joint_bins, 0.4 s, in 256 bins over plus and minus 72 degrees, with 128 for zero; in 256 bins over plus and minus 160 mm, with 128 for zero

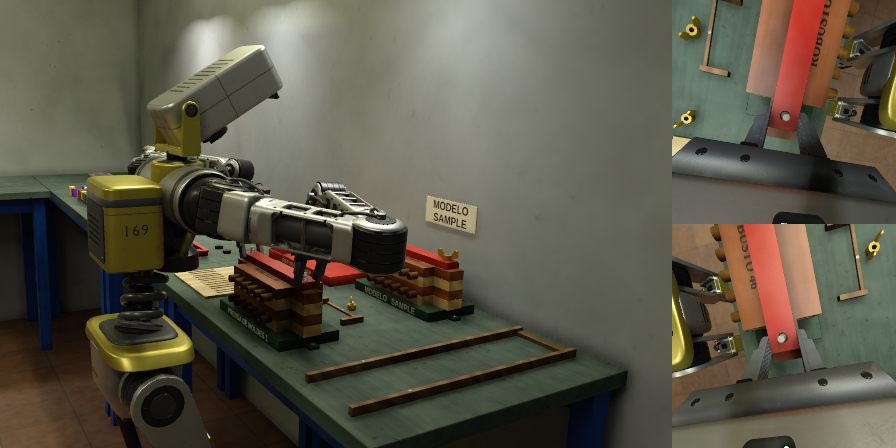R joints 80 62 -77 142 -86 73 -12, 280 -118 1002, 0 39 -92, 100 0 0, 36. L joints 97 73 -95 142 -79 69 -23, 280 160 1001, 0 -38 -93, -100 0 0, 36. Torso joints 433. Base. Camera -403 -1316 1400, 52 83 -19, 85 -53 3

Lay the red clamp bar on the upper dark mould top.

127 128 128 128 128 128 127 129 127 128 128 128 127 128 129 130 128 128 128 128
